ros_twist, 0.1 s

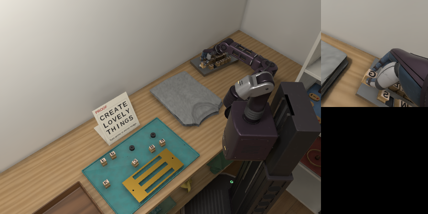R 154 -640 92, 23 17 -96, 57 -82 -1, 6, tips 13 25 104, 13 51 106, 6 37 54, -9 35 48, -18 35 44. Base. Camera 384 696 1246, 1 -65 -76, -100 -3 1

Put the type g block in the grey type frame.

twist: {linear: {x: -0.165, y: -0.089, z: -0.026}, angular: {x: 0.00, y: 0.00, z: 0.00}}
gripper: {position: 0.000}
thumb: {thumb_x: 0.000, thumb_y: 0.000, thumb_z: 0.000}
index: {index_x: 0.000, index_y: 0.000, index_z: 0.000}
middle: {middle_x: 0.000, middle_y: 0.000, middle_z: 0.000}
ring: {ring_x: 0.000, ring_y: 0.000, ring_z: 0.000}
little: {little_x: 0.000, little_y: 0.000, little_z: 0.000}
cmd_vel: {linear: {x: 0.000, y: 0.000}, angular: {z: 0.00}}
